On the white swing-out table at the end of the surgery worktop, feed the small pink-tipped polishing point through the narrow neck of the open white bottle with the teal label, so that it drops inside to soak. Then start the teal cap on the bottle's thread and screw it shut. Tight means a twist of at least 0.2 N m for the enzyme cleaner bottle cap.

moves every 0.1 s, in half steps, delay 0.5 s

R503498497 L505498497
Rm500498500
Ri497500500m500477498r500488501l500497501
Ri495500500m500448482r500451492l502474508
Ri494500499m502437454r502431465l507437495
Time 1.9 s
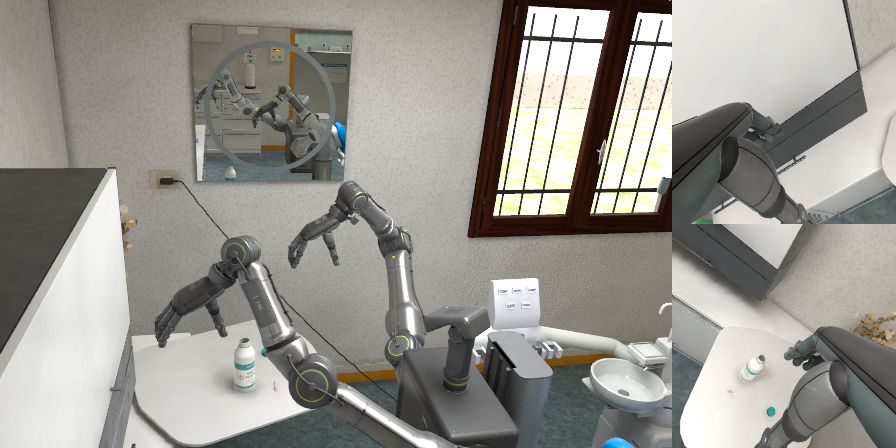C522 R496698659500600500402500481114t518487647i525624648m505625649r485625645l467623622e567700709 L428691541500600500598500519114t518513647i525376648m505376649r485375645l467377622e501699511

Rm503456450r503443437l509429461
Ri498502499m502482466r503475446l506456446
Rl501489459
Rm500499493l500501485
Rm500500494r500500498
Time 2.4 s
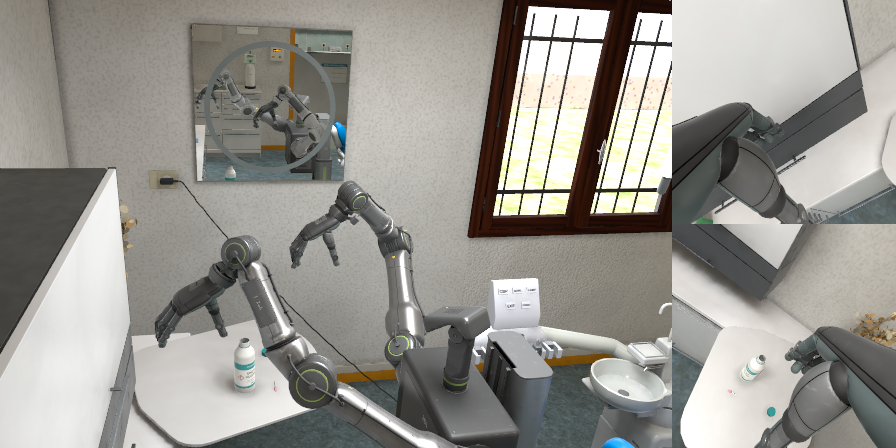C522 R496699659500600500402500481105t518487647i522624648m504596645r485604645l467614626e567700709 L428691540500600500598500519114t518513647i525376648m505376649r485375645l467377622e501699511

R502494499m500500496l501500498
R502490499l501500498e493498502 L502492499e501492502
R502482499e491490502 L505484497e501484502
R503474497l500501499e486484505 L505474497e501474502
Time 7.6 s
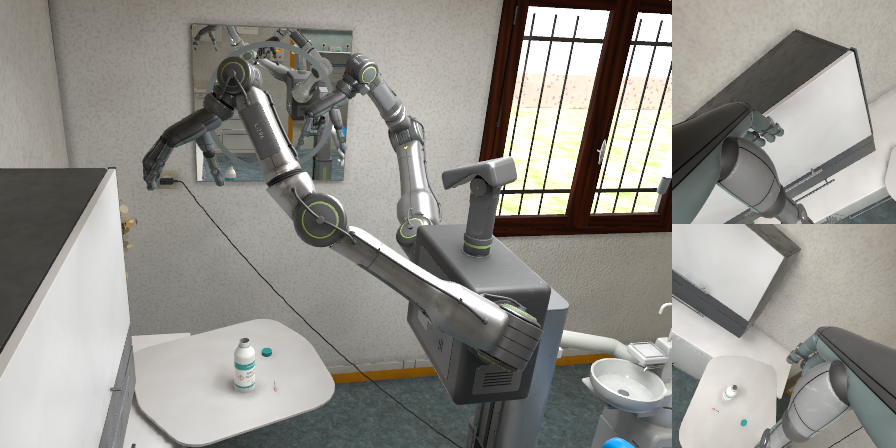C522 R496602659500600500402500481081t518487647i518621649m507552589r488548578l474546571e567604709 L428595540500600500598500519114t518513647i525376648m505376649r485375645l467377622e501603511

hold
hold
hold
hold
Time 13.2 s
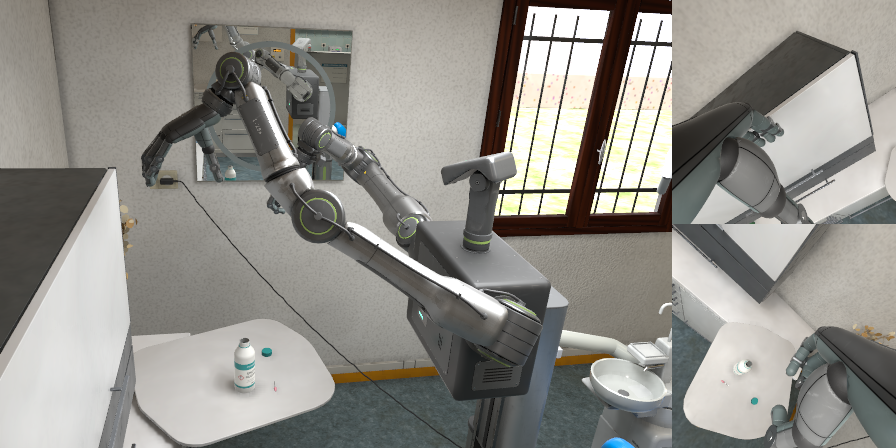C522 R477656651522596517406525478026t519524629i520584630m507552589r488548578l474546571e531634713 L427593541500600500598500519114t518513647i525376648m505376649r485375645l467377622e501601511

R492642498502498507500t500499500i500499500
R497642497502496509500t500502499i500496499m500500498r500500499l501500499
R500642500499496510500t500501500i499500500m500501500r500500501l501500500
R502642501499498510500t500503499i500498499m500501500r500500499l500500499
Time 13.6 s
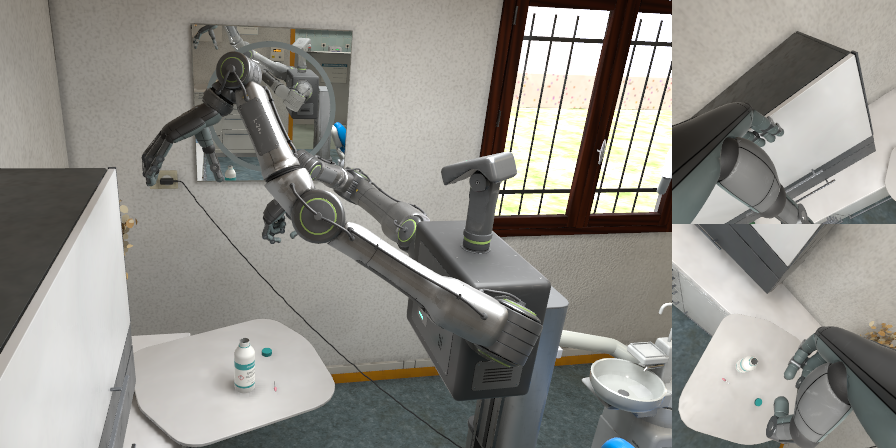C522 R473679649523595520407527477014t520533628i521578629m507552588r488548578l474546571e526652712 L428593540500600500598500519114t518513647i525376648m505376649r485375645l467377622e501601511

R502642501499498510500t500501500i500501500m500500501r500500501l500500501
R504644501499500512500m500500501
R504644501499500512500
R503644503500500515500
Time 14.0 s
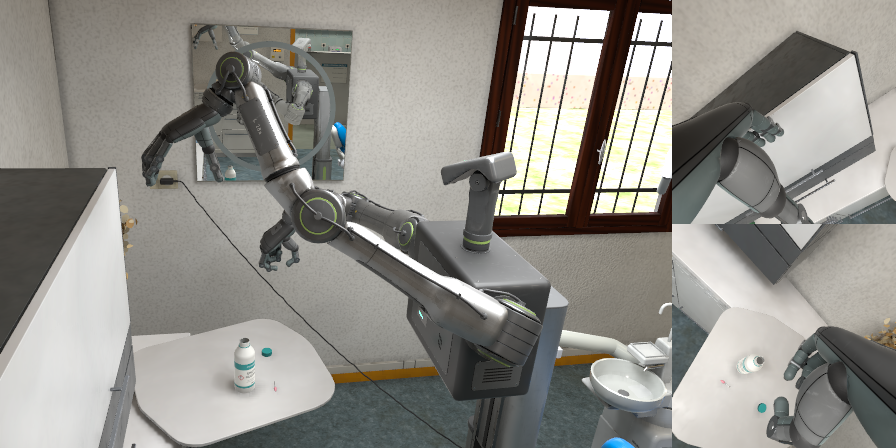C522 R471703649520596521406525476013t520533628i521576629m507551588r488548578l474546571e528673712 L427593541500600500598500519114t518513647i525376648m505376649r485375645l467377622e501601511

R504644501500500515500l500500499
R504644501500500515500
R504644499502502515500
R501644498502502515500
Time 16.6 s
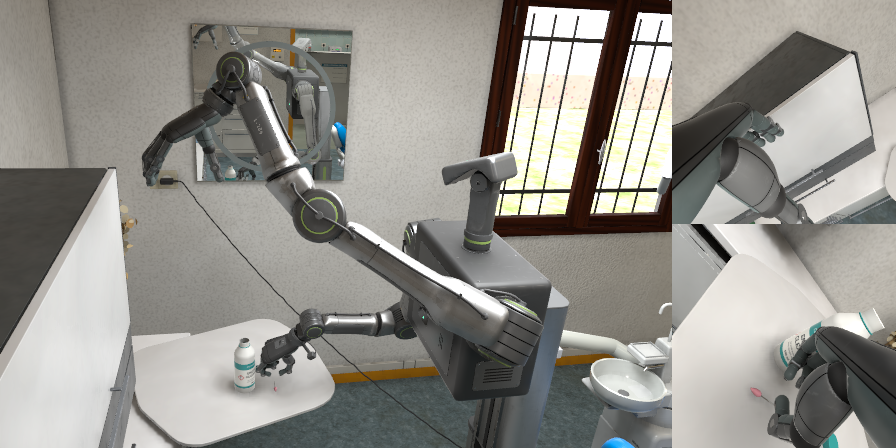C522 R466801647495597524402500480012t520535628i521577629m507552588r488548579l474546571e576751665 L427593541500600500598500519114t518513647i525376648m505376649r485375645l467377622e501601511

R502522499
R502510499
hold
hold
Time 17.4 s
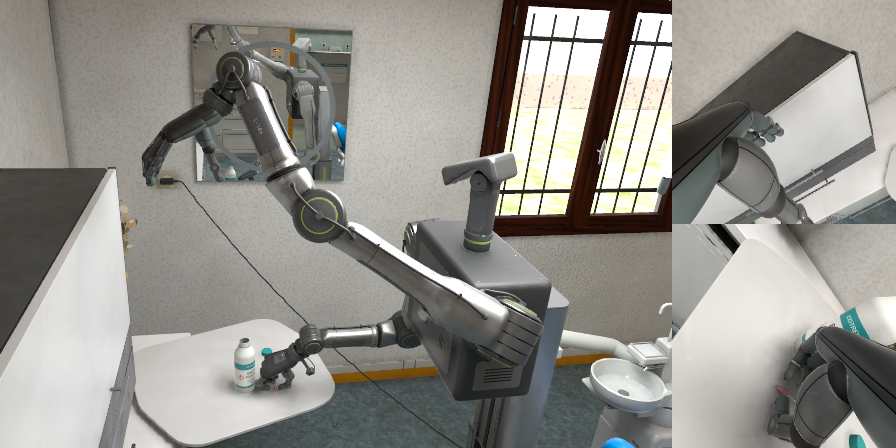C522 R466813646495597524402500481012t520535628i521577629m507552588r488548579l474546571e577754657 L427593541500600500598500519114t518513647i525376648m505376649r485375645l467377622e501601512

hold
hold
R502498499
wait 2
R502500499
hold
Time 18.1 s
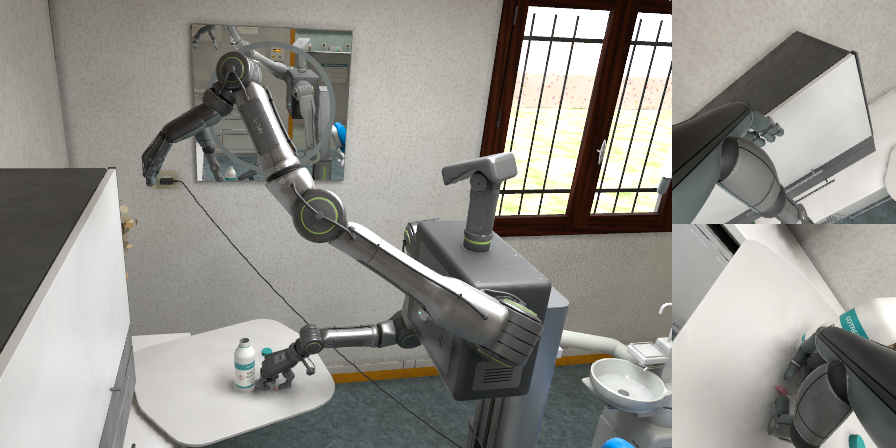C522 R466813646495597524402500481012t520535628i521577629m507552588r488548579l474546571e578754657 L427593541500600500598500519114t518513647i525376648m505376649r485375645l467377622e501601512

R502500499
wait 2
Rt500503500i500497500
R502498499t500505500i500495500
hold
Ri500495500
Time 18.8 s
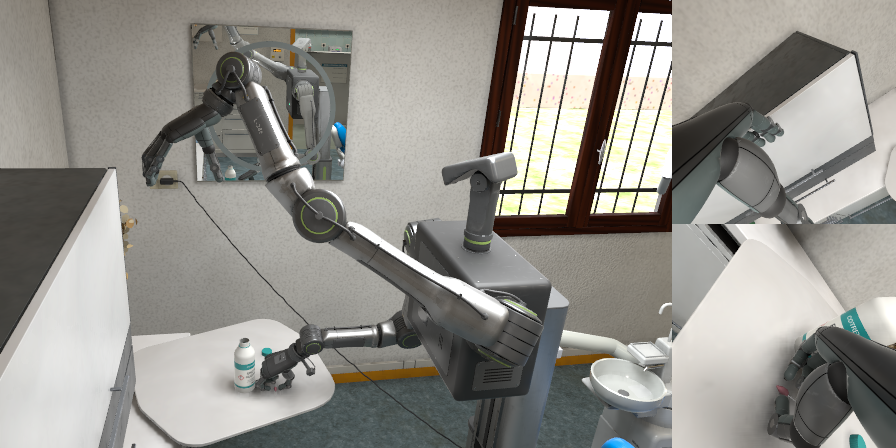C522 R467813646495597524402500481012t520535628i521577629m507552588r488548579l474546571e578754657 L427593541500600500598500519114t518513647i525376648m505376649r485375645l467377622e501601512

Ri500495500
Rt500501500
Rt500502500i500495500
Rt500504500i500495500
Rt500504500i500495500
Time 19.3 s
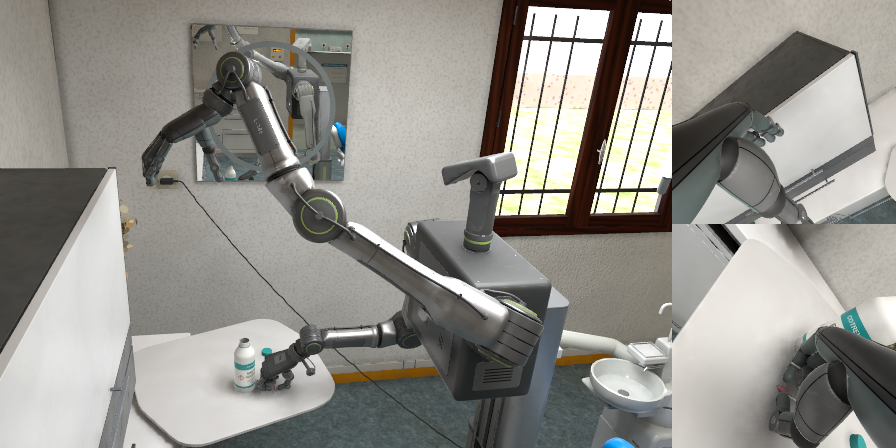C522 R467813646495597524402500481006t520539628i521573630m507552588r488548579l474546571e578754657 L427593541500600500598500519114t518513647i525376648m505376649r485375645l467377622e501601512

Rt500504500i500495500
Rt500501499i500499499r500500499
Rt501503498i501497498m500500498r500501497l501501498
Rt501505497i501495497m500500496r500500496l501501497
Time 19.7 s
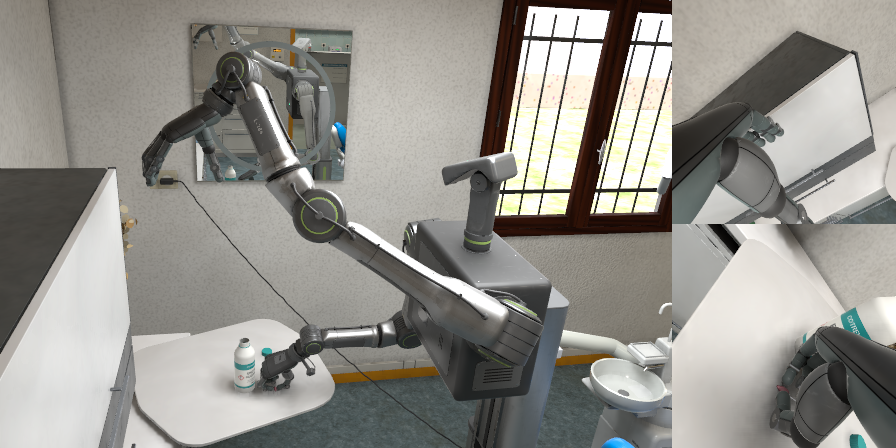C522 R467813646495597523402500481001t520541628i522567630m507552588r488548579l474546571e578754657 L427593540500600500598500519114t518513647i525376648m505376649r485375645l467377622e501601512

Ri501495497r500500496l501501497
R502486499t501507497i501493497m500500496r500500497l501501497
R502466499m500500496r500500497l501501497
R504440499492498500500m500500496r500500497l500501497
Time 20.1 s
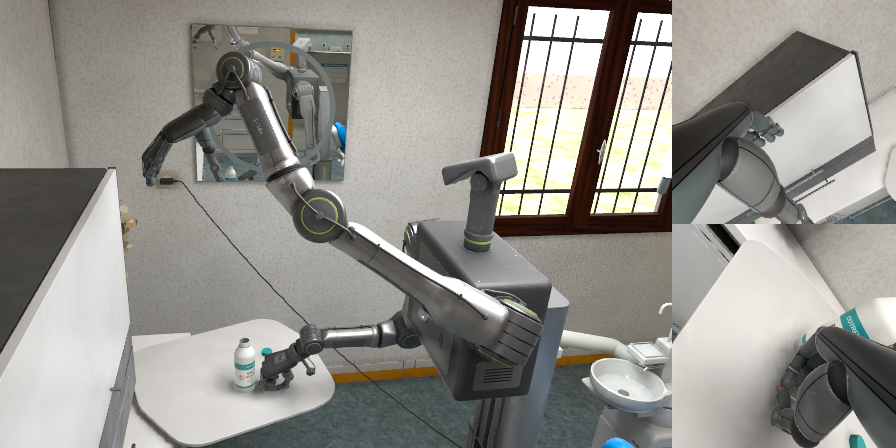C522 R467813646495597523402500481000t520543629i522565630m507552588r488548579l474546571e578754657 L427593540500600500598500519114t518513647i525376648m505376649r485375645l467377622e501601512

R511422497481494501500m500500496r500501497l500500497
R515412498469492500500m500500496r500501497l500500497
R516410496459490497500
R511408497454490494500m500501497r500501497l500501498
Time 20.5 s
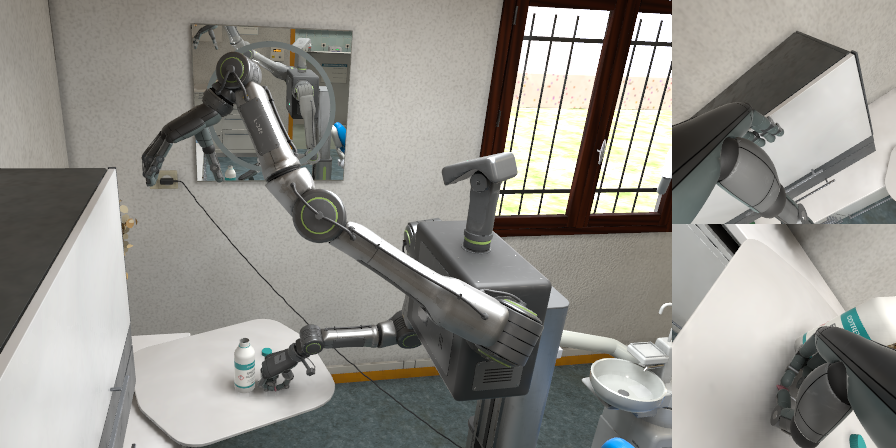C522 R467813646495597523402500481000t521543628i522565630m508552584r488548574l475548567e578754657 L427593541500600500598500519114t518513647i525376648m505376649r485375645l467377622e501601512

R505408497452490493500
R496406499451492491500
R490408499449492488500m500501499r499502499l500501499
R482408499449494488500
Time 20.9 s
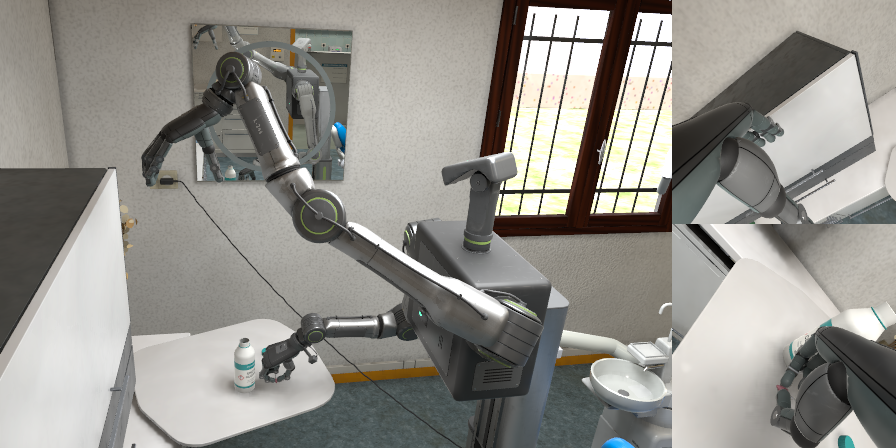C522 R468803645494599516402498479000t521542628i522565630m508552578r488549570l475548563e578750666 L427593540500600500598500519114t518513647i525376648m505376649r485375645l467377622e501601512

R475410501450496486500
R470414502450500486500
R465416505450500485500
R461422506452502485500
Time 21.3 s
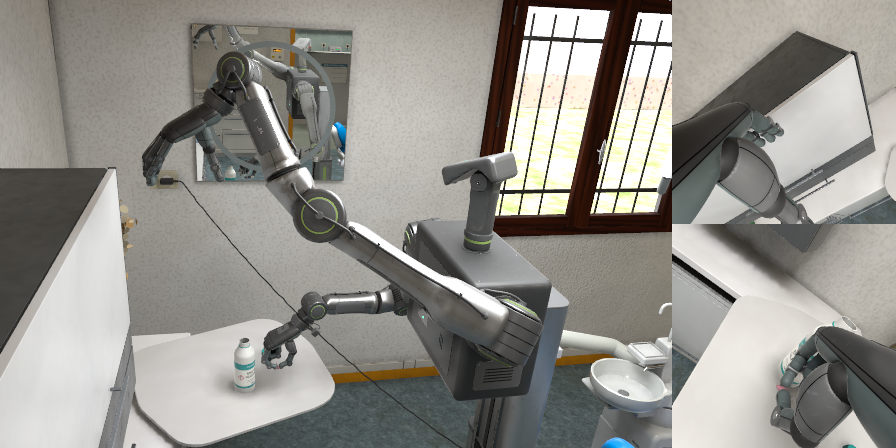C522 R469788644497599490403495474000t521542628i522565630m508553576r489549568l474549561e575737685 L427593541500600500598500519114t518513647i525376648m505376649r485375645l467377622e501601511

R457428507452502485500
R455434506452504485500
R455440506452504485500
R455448506452504485500
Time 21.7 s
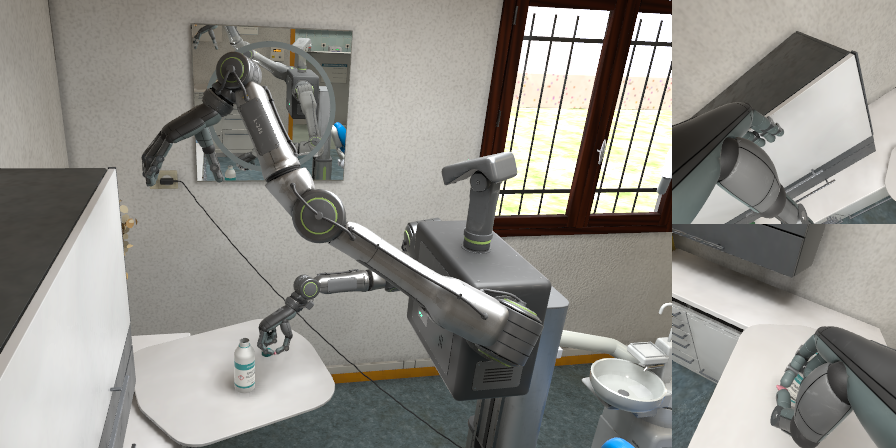C522 R465774643505593464404495473000t521542628i522565630m508554575r488551567l474550560e568724698 L427593541500600500598500519114t518513647i525376648m505376649r485375645l467377622e501601511

R455456506452504485500
R453466506452504487500
R453476506452504487500
R455486505453504489500
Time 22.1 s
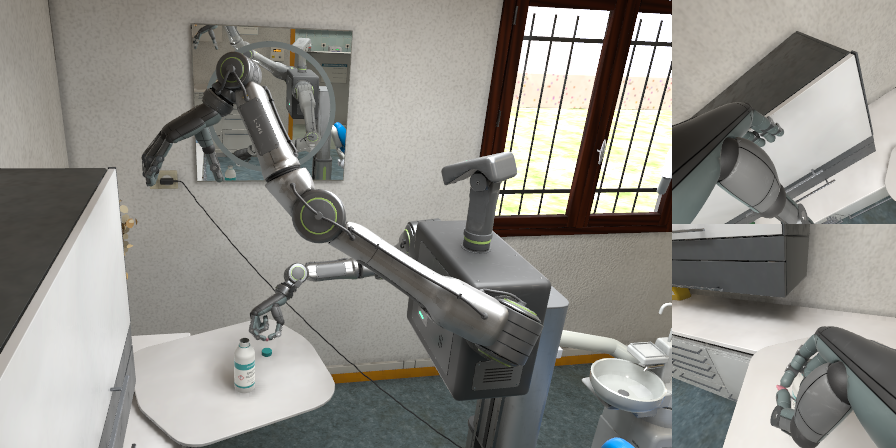C522 R459762643513579440403497475000t521542628i522565630m508554575r488551567l474550560e559717703 L427593541500600500598500519114t518513647i525376648m505376649r485375645l467377622e501601511

R460496504453504489500
R467502501459504491500
R475504500467504493500
R484504498479502494500
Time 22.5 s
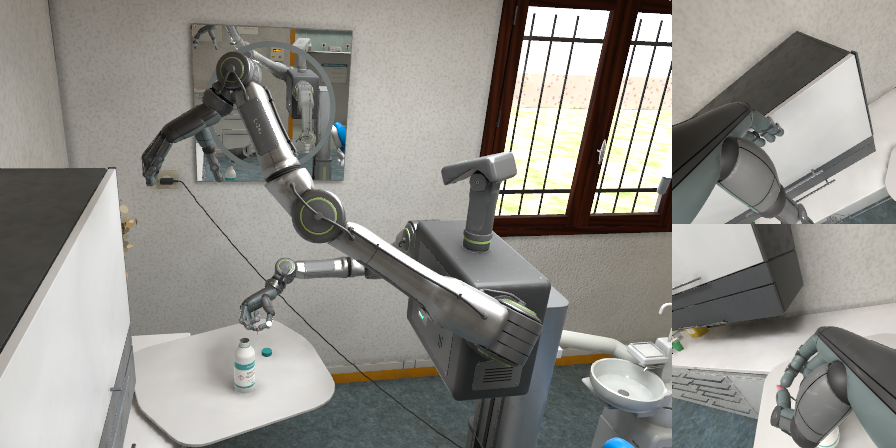C522 R451754643517559421403499478000t521542628i522565630m508554575r488551567l474550560e551717701 L427593541500600500598500519114t518513647i525376648m505376649r485375645l467377622e501601511

hold
R499498498496500499500
hold
hold
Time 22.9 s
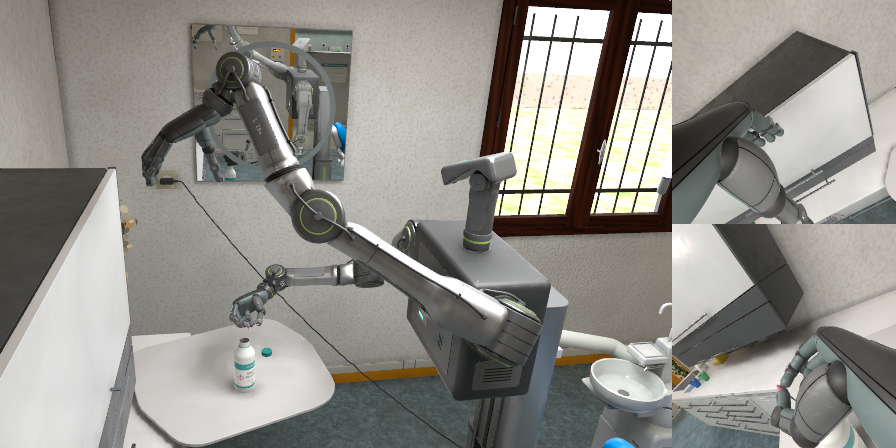C522 R444752644519535408402499480000t521542628i522565630m508554575r488551567l474550560e543722694 L427593541500600500598500519114t518513647i525376648m505376649r485375645l467377622e501601511

R502498499
R504500499
R508514500
R514528504
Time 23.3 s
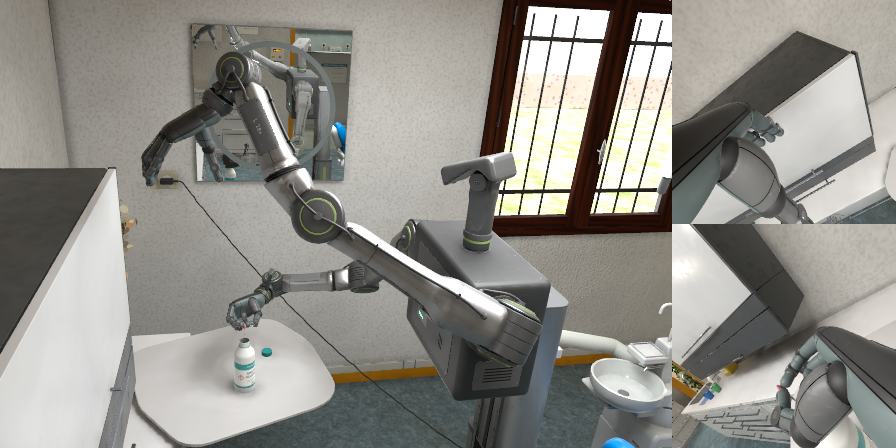C522 R441752643519526405402500481000t521542628i522565630m508554575r488551567l474550560e540725690 L427593540500600500598500519114t518513647i525376648m505376649r485375645l467377622e501601511

R512538503
R508538502
R500536500
R498534499
R498522499
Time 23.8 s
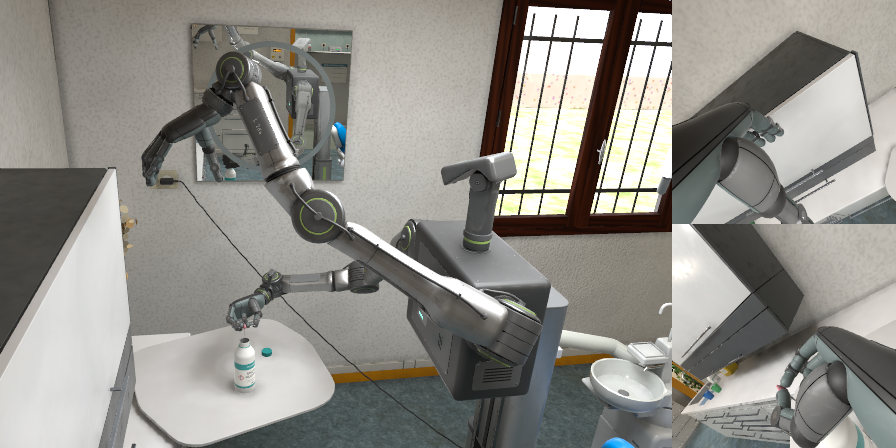C522 R442754644519526405402500481000t521542628i522565630m508554575r488551567l474550560e540725690 L427593540500600500598500519114t518513647i525376648m505376649r485375645l467377622e501601511

hold
hold
hold
hold
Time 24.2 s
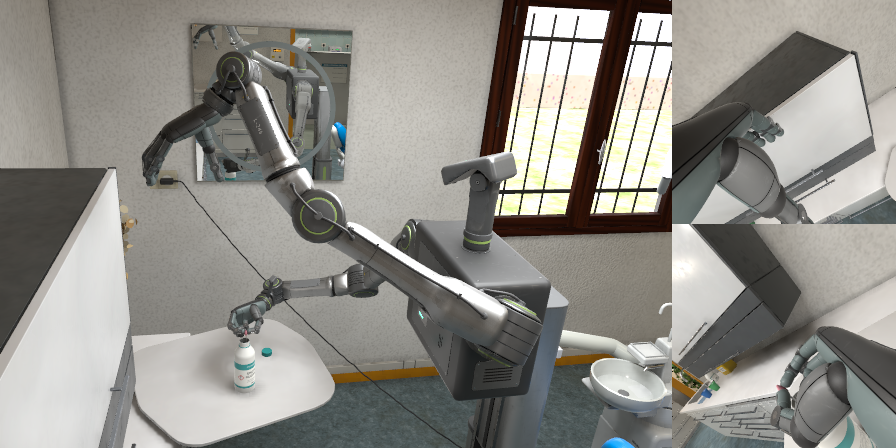C522 R442760644518526405402500481000t521542628i522565630m508554575r488551567l474550560e539727687 L427593541500600500598500519114t518513647i525376648m505376649r485375645l467377622e501601511

hold
Rt500505497i501495497
Rt500502499i500498499
Rt500499500i500501500
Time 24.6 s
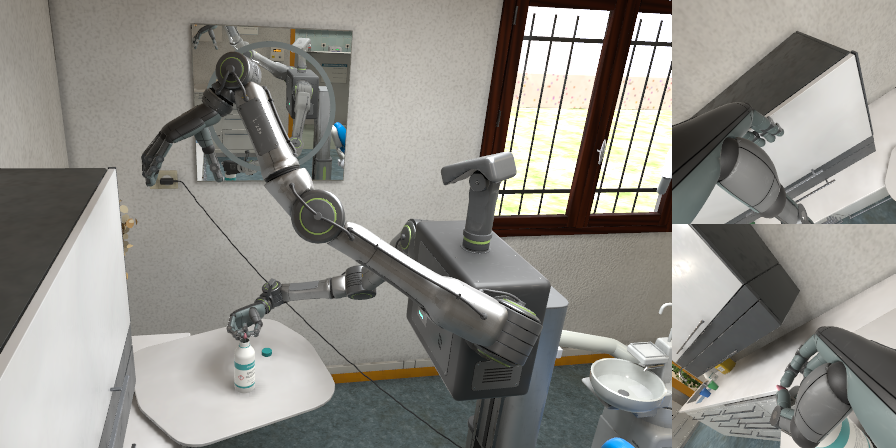C522 R442763645519526405402500481000t521542628i522565630m508554575r488551567l474550560e537728686 L427593541500600500598500519114t518513647i525376648m505376649r485375645l467377622e501601511

hold
Rt500498500i500501500
Ri500502500m500500501r500500501l500500501
Rt500496500i499507500m500499506r500498505l500499502
Rt500493500i499509499m500499507r500499505l501497506
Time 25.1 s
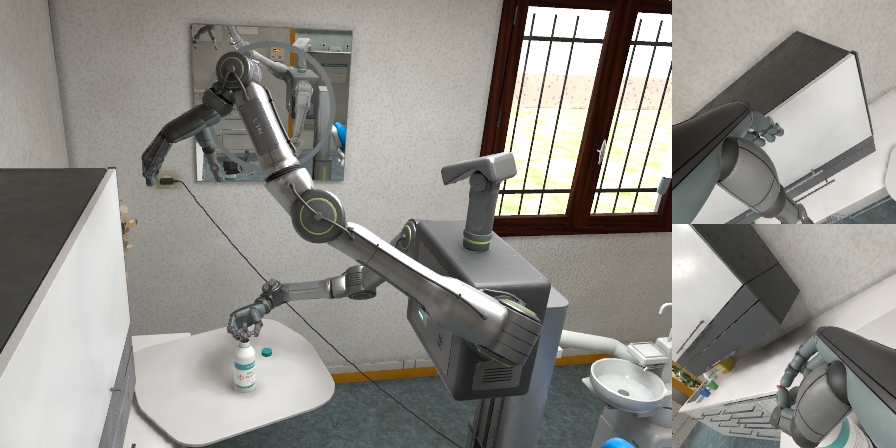C522 R442763645519526405402500481000t520542628i522565630m508554575r488551567l474550560e537728686 L427593541500600500598500519114t518513647i525376648m505376649r485375645l467377622e501601511

Rt500494500i499508500m500500507r500500505l501498504
Rt500498500m500501504r500500504l501498506
R502494499i500501500m500499506l501499505
R501480502m500500503r500500502
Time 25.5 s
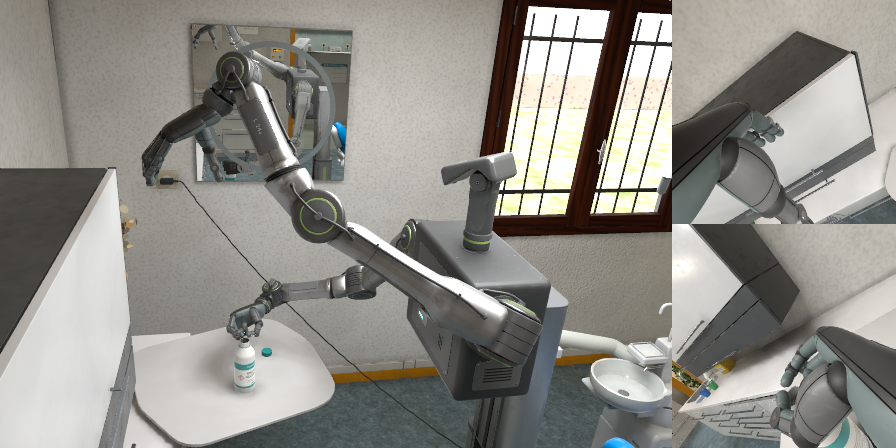C522 R442762645519526405402500481002t520541628i522566630m508554575r488551567l474550561e537728686 L427593541500600500598500519114t518513647i525376648m505376649r485375645l467377622e501601511

R502464507m500500502r500500502
R500444515m500499502l500500501
R498432522m500499501r500499501
R498434522m500499501r500499501
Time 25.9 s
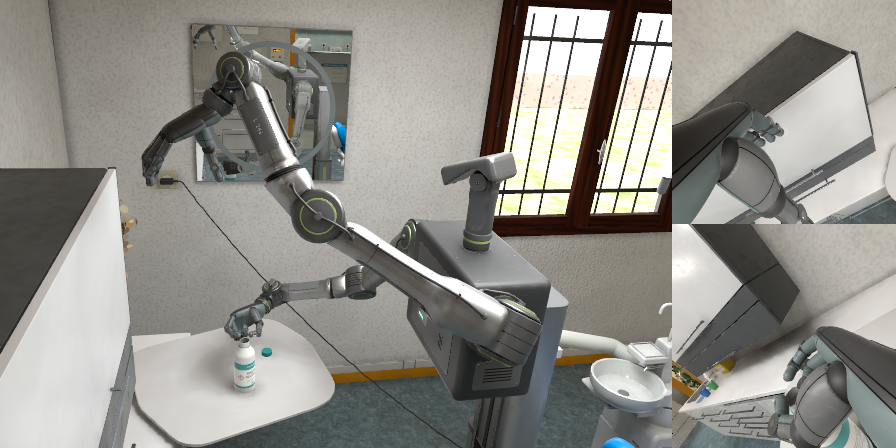C522 R442763645519526405402500481012t520535628i521576630m508553583r488550574l474547566e537728686 L427593541500600500598500519114t518513647i525376648m505376649r485375645l467377622e501601511

R499446518r500499501
R501466511r500499501
Rr500499501
hold
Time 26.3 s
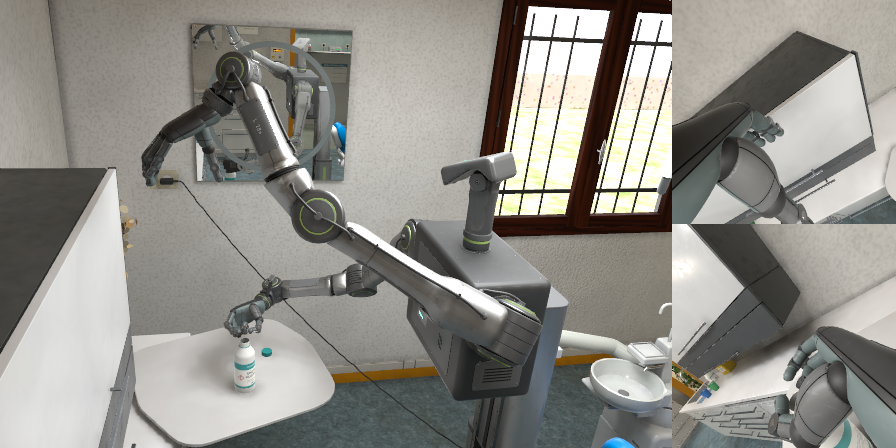C522 R442758646519526405402500481011t520535628i521576630m508552587r488550577l475546570e538726688 L427593541500600500598500519114t518513647i525376648m505376649r485375645l467377622e501601511

hold
hold
Rt500499501i499502502m500500501
Rt501493509i499511512m499501514
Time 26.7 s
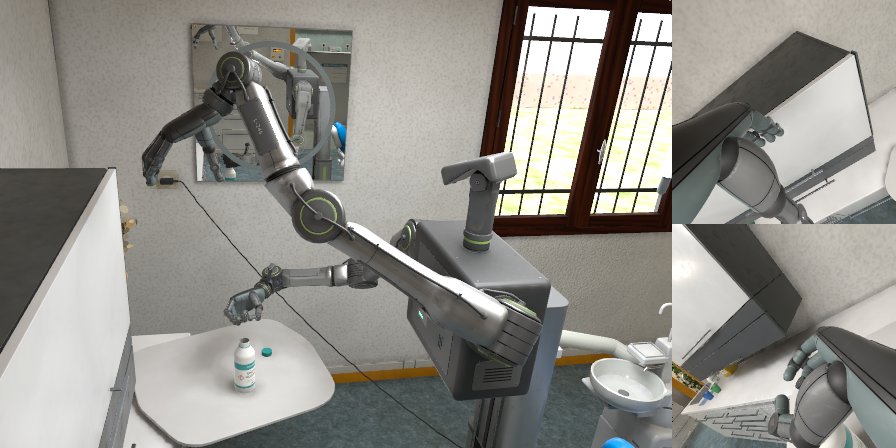C522 R441749649519526405402500481011t520535628i521576630m508551588r488548578l474546571e539721693 L427593541500600500598500519114t518513647i525376648m505376649r485375645l467377622e501601511

Rt500477518i500527519m498511537
Rt499461518i504539515m496550555
Rt498465509i507530506m501566543
Rt498478500i507517499m502548520
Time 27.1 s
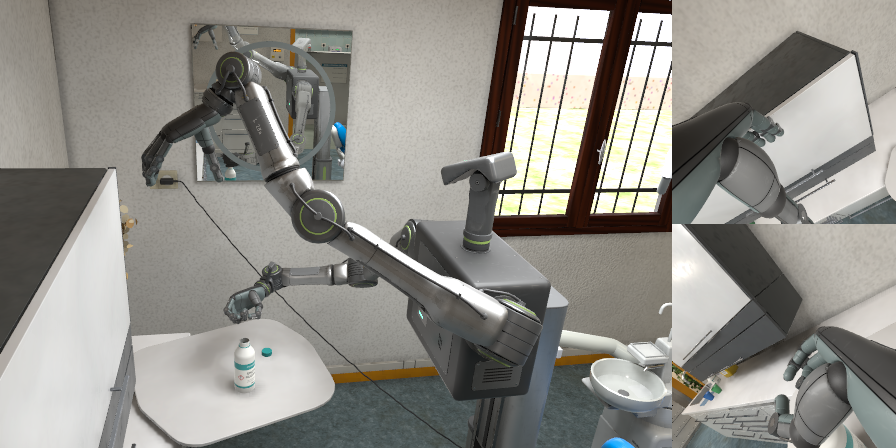C522 R441749650519526405402500481011t520535628i521576630m508551588r488548578l474546571e539721693 L427593540500600500598500519114t518513647i525376648m505376649r485375645l467377622e501601511

Rt498490497i504507498m503526501
Rt499495499m501512499
Ri501502499
Rt500499500
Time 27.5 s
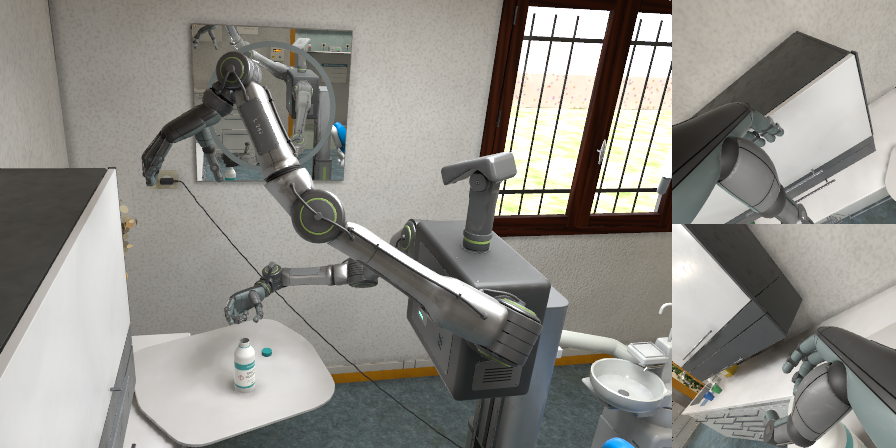C522 R441749650519526405402500481057t520511647i521606650m505566631r488548578l474546571e539721693 L427593541500600500598500519114t518513647i525376648m505376649r485375645l467377622e501601511

Rm500501500
hold
R505500503503498503500t500508501i500500499m500496500
R507508512509496505500t500511501i500496499m500493500
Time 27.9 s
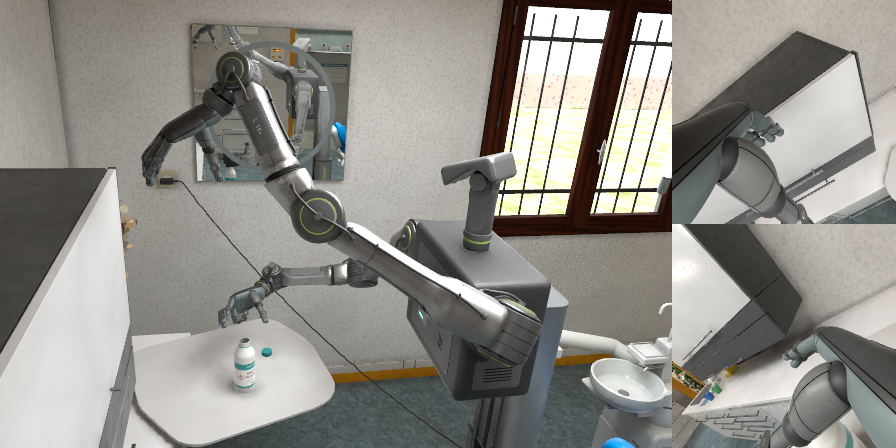C522 R441749650519526405402500481114t518488647i528622649m508621649r488548578l474546571e539721693 L427593541500600500598500519114t518513647i525376648m505376649r485375645l467377622e501601511

R510516523518494511500t500512501i500494499m500490500
R513524535527490516500t500511500i500494498m500490500
R517532544534488520500t500511500i500493499m500489500
R518536548538484521500t500511500i500492500m500489500
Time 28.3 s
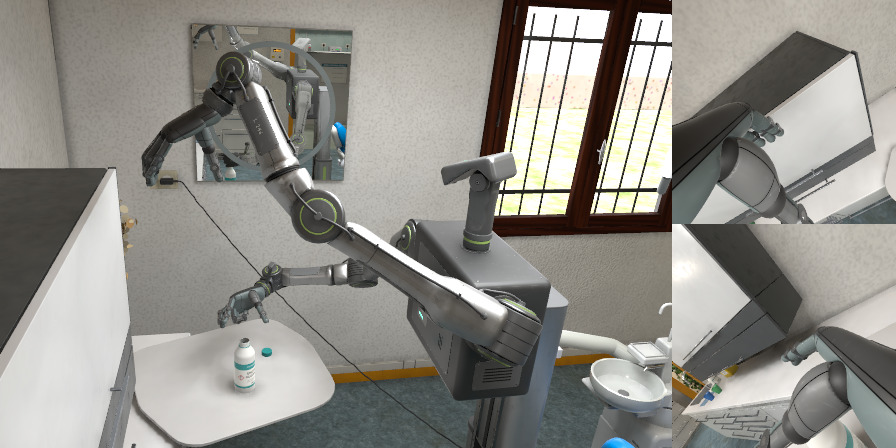C522 R441749650519526405402500481114t518487647i528619650m508624649r488548578l474546571e539721693 L427593541500600500598500519114t518513647i525376648m505376649r485375645l467377622e501601511

R520538549540484521500t500511500i501490500m500489500
R519538551540482521500t500510500i501490500m500490500
R519540551540482521500t500509500i500490500m500490500
R519540551539482523500t500502500i500495500m500495500
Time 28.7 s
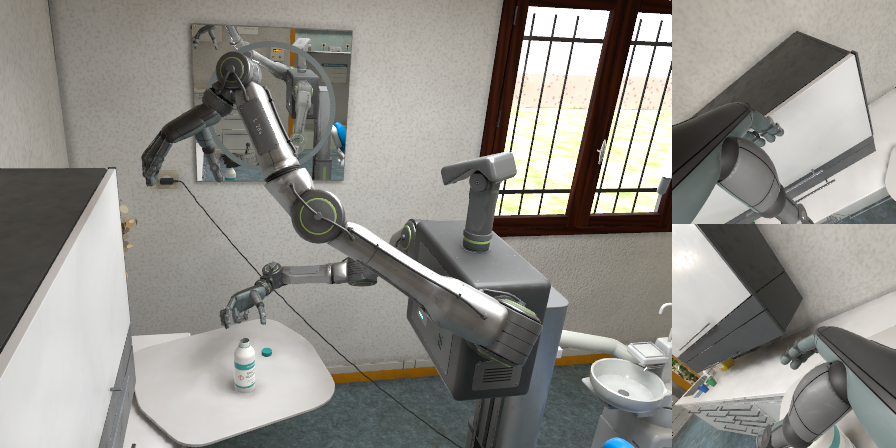C522 R442752653520534408403497478093t518501648i528612649m508614649r488548578l474546571e538720694 L427593540500600500598500519114t518513647i525376648m505376649r485375645l467377622e501601511

R519542551539482523500t500501500i500495500m500495500
R519542551539482523500i500499500m500499500
R519544551540480521500t500505499i500497500m500497499r500500498l501500499
R519544551540480521500t500501500m500498500r500500501l501500500
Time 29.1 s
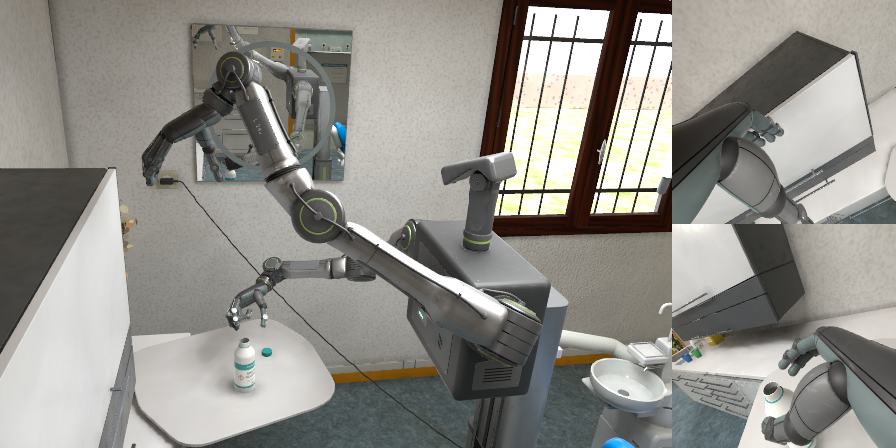C522 R445759662522555420406491468067t518515648i529600649m507599649r488548578l474546571e537717696 L427593541500600500598500519114t518513647i525376648m505376649r485375645l467377622e501601511

R519544551540480521500t500502500r500500501
R520546549540480521500t500505500i500497500m500497500r500500499l500500499
R520546549538480521500t499500500i500499500m500499500r500501500l500500501
R519548546538478521500t500498500m500501500r500500501l500500501
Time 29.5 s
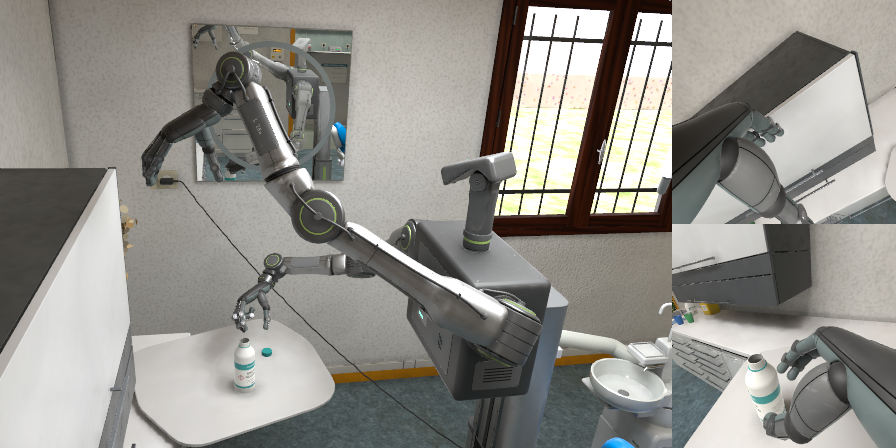C522 R447768671521574436411488457056t518519648i528593649m507593649r488548578l474546571e537714698 L427593541500600500598500519114t518513647i525376648m505376649r485375645l467377622e501601511

R519548544538478521500t500497500r500500501l500500501
R516548542538478521500m500501500
R517548538538478521500
R516548533536478520500
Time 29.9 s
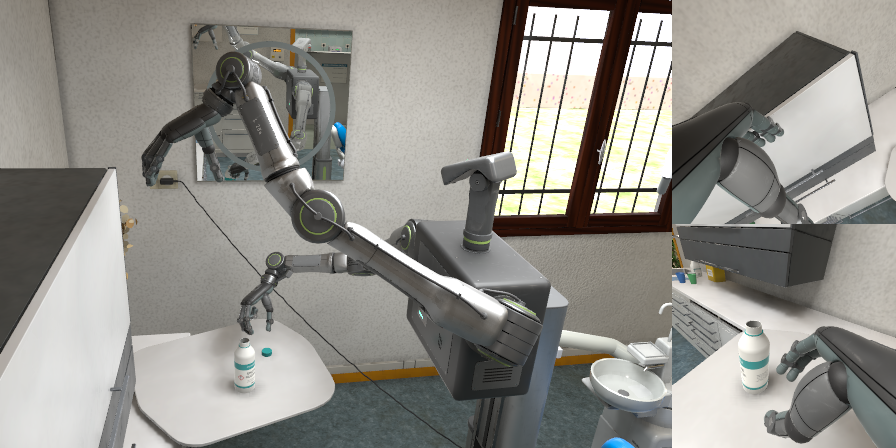C522 R450776681517588456418488444050t518522648i528591649m507590649r488548578l475546570e538713699 L427593541500600500598500519114t518513647i525376648m505376649r485375645l467377622e501601511

R514542526531480517500
R509532519525484513500
R507520512518490509500
hold
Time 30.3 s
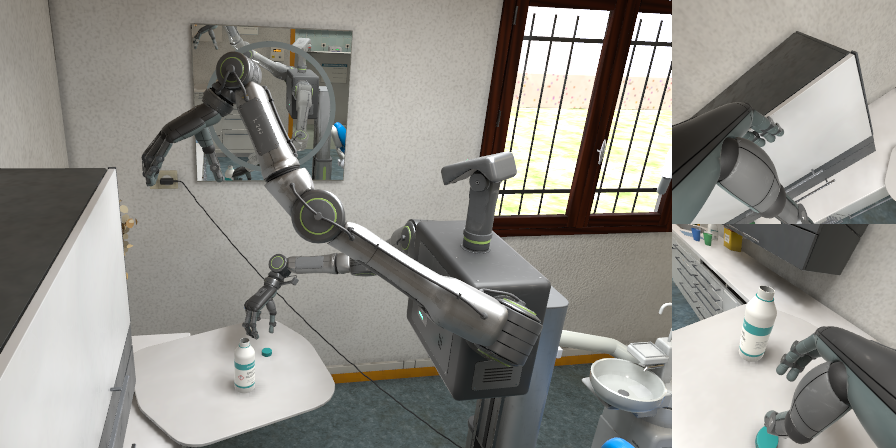C522 R452785689511597477427492433052t518521648i528590649m507591649r488548579l475546571e541714699 L427593541500600500598500519114t518513647i525376648m505376649r485375645l467377622e501601511

R504502501503498503500
hold
hold
hold
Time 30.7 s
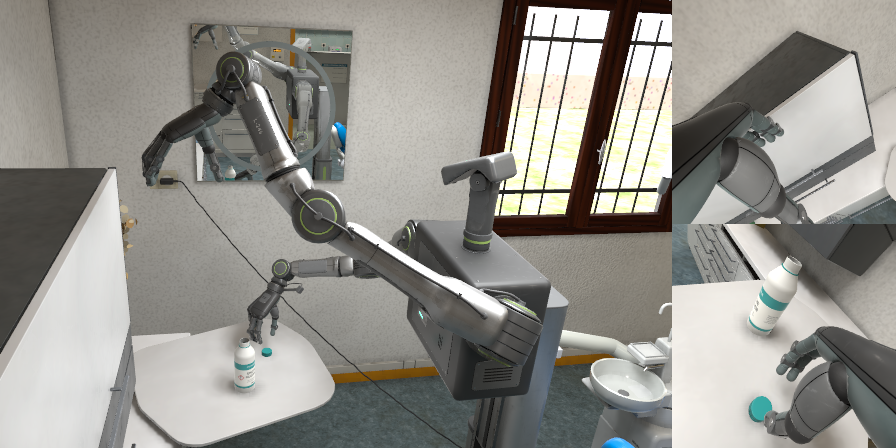C522 R453793695502600496435498424052t518521648i528590649m507591649r488548579l474546571e544716699 L427593541500600500598500519114t518513647i525376648m505376649r485375645l467377622e501601511

R505514495t500502500i500498500m500499500
R508532494t500503500i500499500
R508546492t500507499i499497499m500497499r500500497l500501498
R508546494t500501500i500499500m500500501r500500499l501500500
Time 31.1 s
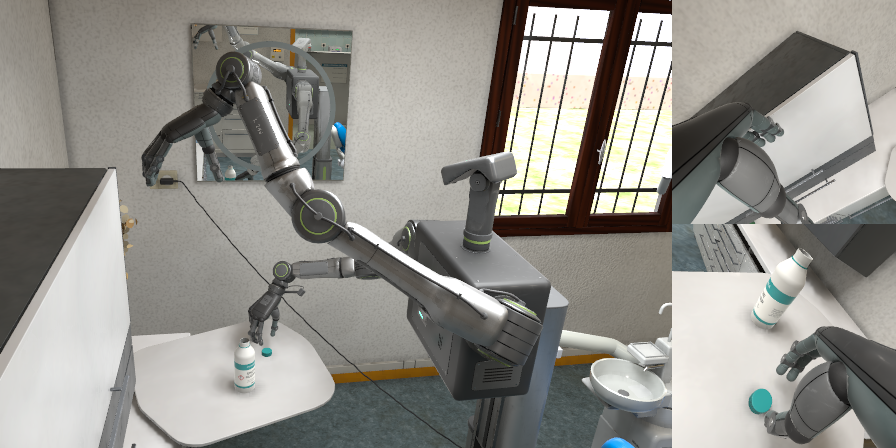C522 R454794696500600500437500422052t518521648i528590649m507591649r488548579l474546571e545717699 L427593540500600500598500519114t518513647i525376648m505376649r485375645l467377622e501601511

R505542495m500499500r500500501
R505536495l500500501
R503530497m500499500
R503526497t500499500
